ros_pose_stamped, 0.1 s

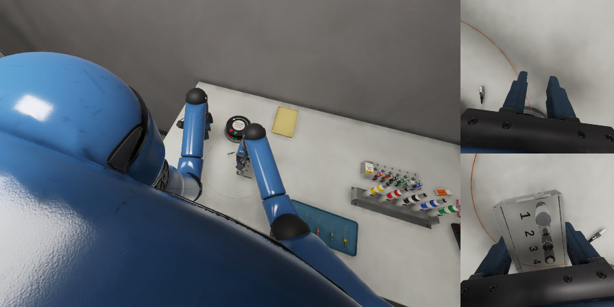R 428 193 844, -1 0 -100, -29 96 1, 74. L 424 436 866, 0 0 -100, 53 85 0, 31. Base. Camera 84 39 1606, 39 28 -88, 59 -81 0
right_pose: {position: {x: 0.4277, y: 0.1934, z: 0.8440}, orientation: {x: 0.148, y: -0.989, z: -0.002, w: 0.002}}
right_gripper: {position: 0.0742}
left_pose: {position: {x: 0.4238, y: 0.4357, z: 0.8663}, orientation: {x: 0.276, y: 0.961, z: -0.002, w: 0.001}}
left_gripper: {position: 0.0313}
base: {forward: 0.0000, left: 0.0000, turn_left: 0.000}

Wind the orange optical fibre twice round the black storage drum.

right_pose: {position: {x: 0.4450, y: 0.1520, z: 0.8494}, orientation: {x: 0.143, y: -0.990, z: 0.002, w: 0.001}}
right_gripper: {position: 0.0643}
left_pose: {position: {x: 0.4235, y: 0.4354, z: 0.8666}, orientation: {x: 0.276, y: 0.961, z: -0.002, w: 0.001}}
base: {forward: 0.0001, left: 0.0002, turn_left: 0.000}
